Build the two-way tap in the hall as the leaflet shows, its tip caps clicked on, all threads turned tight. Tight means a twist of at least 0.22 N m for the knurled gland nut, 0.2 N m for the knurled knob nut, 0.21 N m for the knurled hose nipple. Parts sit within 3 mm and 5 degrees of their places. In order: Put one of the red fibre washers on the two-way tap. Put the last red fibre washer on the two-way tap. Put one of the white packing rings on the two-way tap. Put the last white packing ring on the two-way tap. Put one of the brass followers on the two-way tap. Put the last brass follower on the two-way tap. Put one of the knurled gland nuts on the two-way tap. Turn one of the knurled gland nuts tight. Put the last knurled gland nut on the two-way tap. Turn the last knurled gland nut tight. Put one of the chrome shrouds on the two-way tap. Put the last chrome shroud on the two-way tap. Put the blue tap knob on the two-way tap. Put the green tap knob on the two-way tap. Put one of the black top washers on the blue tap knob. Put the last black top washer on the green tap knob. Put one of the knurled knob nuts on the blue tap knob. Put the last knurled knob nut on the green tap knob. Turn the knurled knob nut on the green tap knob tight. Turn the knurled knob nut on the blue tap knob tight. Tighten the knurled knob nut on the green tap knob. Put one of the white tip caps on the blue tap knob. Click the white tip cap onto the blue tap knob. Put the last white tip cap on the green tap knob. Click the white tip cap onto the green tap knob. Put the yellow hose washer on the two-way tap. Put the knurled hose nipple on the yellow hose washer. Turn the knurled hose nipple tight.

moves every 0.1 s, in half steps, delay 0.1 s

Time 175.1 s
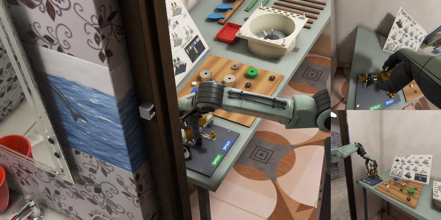C543 R488803556501600500452500587041t519526649i531586650m508586650r487549577e588766528

R500500500498432501500
R500500500498434501500
R500500500501436502500
R501500502500438503500
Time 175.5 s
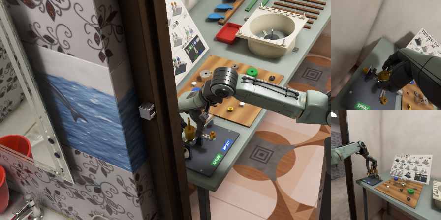C543 R488803556501600500414500551040t519527649i531585650m508585650r487549579e597768530

R501500502498440501500
R500500500498440501500
R500500500500438500500
R501500502499438498500
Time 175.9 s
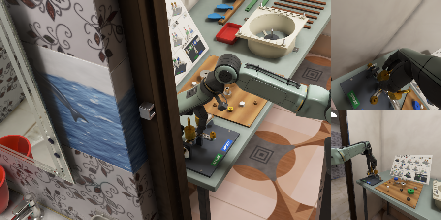C543 R488803556500600501400500500039t519527649i531585650m508585650r487549579e597768533

R498500501499436498500
R498500501500432500500
R500500503500428500500
R501500502499422498500
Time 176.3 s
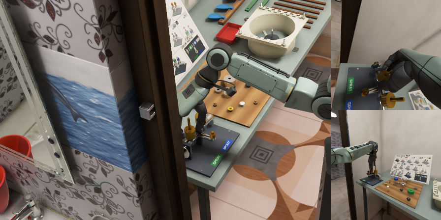C543 R488803557499600501413500450039t519527649i531585650m508585650r487549579e588765540

R500500500499420498500
R498500501499418498500
R498500501499424498500
R500498500499434498500
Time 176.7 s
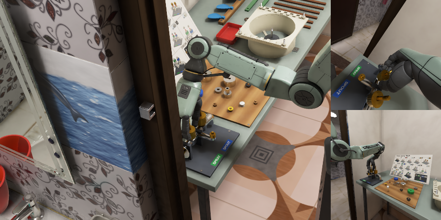C543 R488803557499600500452500412039t519527649i531585650m508585650r487549579e576760546

R502498499499454498500
R500498500500480497500
hold
hold
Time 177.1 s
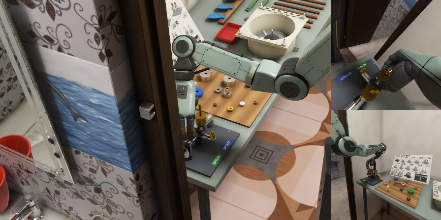C543 R488803557500600500478500402039t519527649i531585650m508585650r487549579e566755550

hold
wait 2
R500502500
hold
hold
